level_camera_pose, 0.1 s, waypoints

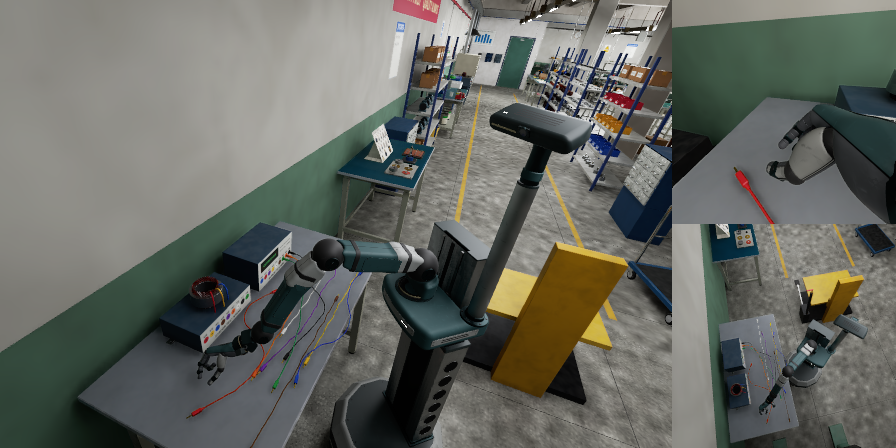R -341 1029 690, -33 74 -59, -90 -6 43, 14, tips 15 26 124, 15 67 125, 7 44 74. Base. Camera 1108, 4 51 86, 100 -8 0
R415757422467574441410494543014t500500500i500500500m500500500 B500500500

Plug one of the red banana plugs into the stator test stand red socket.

R412765414464564432412502548014m500499500
